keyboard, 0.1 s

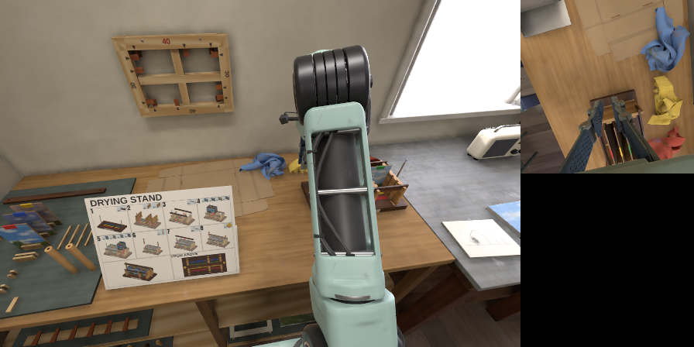R 155 508 633, 0 100 1, -15 0 99, 20. Base. Camera 746, 0 67 75, 100 0 0

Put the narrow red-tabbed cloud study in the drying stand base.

B 0 17 0.0
